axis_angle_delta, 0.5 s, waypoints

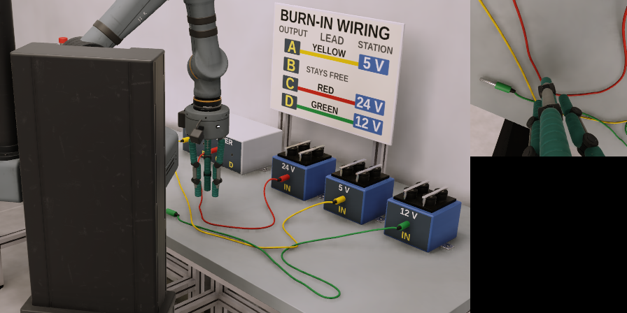R 325 -125 74, 0 -1 -100, 60 -80 0, 30. Base. Camera -1165 -373 714, 93 12 -35, 13 -99 3

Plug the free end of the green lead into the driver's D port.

position: 1.8 7.3 -0.6; rotation: 0.02 0.00 1.00 13.6; gripper: 2.9
base: 0.0 0.0 0.0
